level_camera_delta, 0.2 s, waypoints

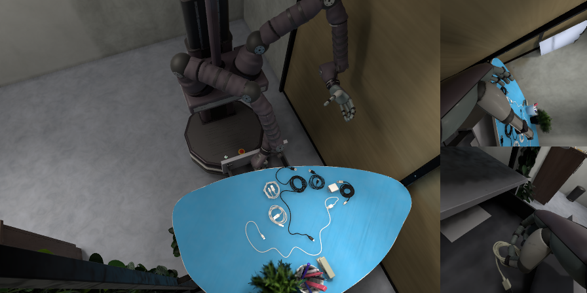R 158 1583 625, 16 97 -21, -82 1 -57, 0, tips 17 31 122, 18 46 124, 7 38 66, -9 37 57, -23 36 52. L 489 1133 751, -41 -8 -91, -87 -27 42, 114, tips 15 24 137, 21 -109 141, 4 -109 141, -13 -110 136, -28 -111 118. Camera 2103, -5 89 45, 100 6 0

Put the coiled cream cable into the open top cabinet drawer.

R517537505501498496500t500510496i501490494m500500500r500500500l500500500 L500500500500500500500
